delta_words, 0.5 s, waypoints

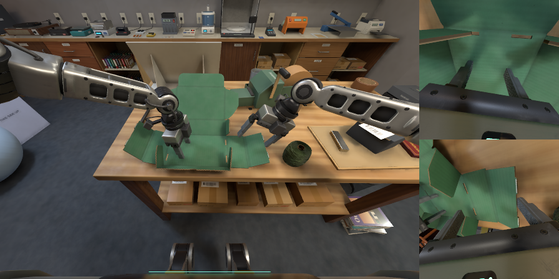R 162 375 336, -42 91 2, 91 42 -3, 110. L -97 424 332, 12 99 -2, 20 0 98, 65. Base. Head 0 49. Camera 440, 0 75 66, 100 0 0

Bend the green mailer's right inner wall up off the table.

R left 48 up 27 away 1 ccw 1 tipleft 2 L right 1 down 9 tipaway 0 close 1 B500500500 E499500
